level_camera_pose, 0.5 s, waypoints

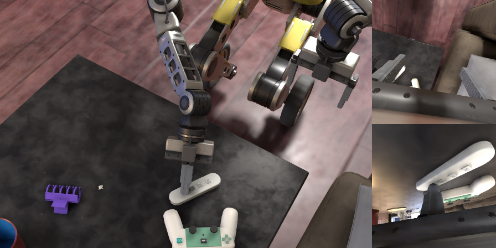R 43 1026 578, -8 71 -70, 99 0 -12, 0. L 324 803 708, 0 100 0, 87 0 -50, 110. Camera 1056, 4 80 60, 100 -4 0
R511756395492571430599500488000 L581701427500600500587500450110

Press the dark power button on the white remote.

R511749395492572431599500488000
